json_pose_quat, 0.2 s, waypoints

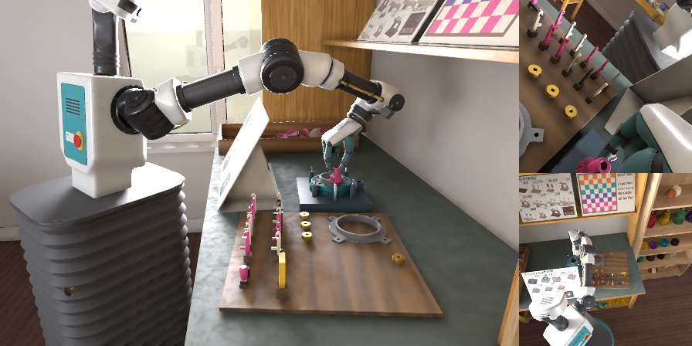R 421 -487 127, 0 1 -100, -82 58 0, 4, tips 15 34 124, 15 61 125, 7 45 63, -10 43 55, -22 42 51. Base. Camera -451 -995 477, 69 63 -34, 67 -74 -2
{"arm": {"position": [0.421, -0.487, 0.127], "rotation": [0.002, -0.460, 0.888, 0.002], "gripper": 0.004, "thumb": [0.015, 0.034, 0.124], "index": [0.015, 0.061, 0.125], "middle": [0.007, 0.045, 0.063], "ring": [-0.010, 0.043, 0.055], "little": [-0.022, 0.042, 0.051]}, "base": [0.000, 0.000, 0.000]}

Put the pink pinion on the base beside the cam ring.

{"arm": {"position": [0.421, -0.488, 0.121], "rotation": [0.004, -0.460, 0.888, 0.001], "gripper": 0.000, "thumb": [0.016, 0.046, 0.120], "index": [0.017, 0.049, 0.121], "middle": [0.006, 0.045, 0.063], "ring": [-0.011, 0.044, 0.055]}}
